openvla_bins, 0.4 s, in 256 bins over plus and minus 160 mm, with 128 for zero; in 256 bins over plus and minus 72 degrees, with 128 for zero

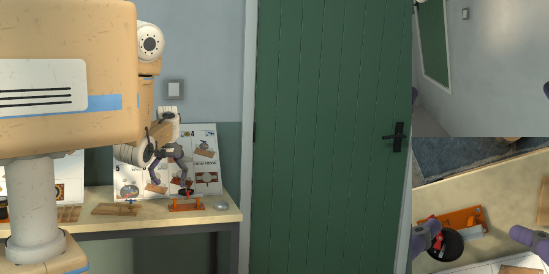R -130 158 1366, 0 98 21, -99 -3 13, 69, tips 0 -49 146, 0 37 140. L -784 -271 929, 60 -9 80, -80 -9 59, 126, tips 0 75 146, 0 -74 147. Base. Camera 553, 1 -98 -21

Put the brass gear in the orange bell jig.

97 128 125 128 152 134 79 128 138 117 128 118 127 128 128 128 128 128 128 255 128 128 128 128 128 128 128 128 128
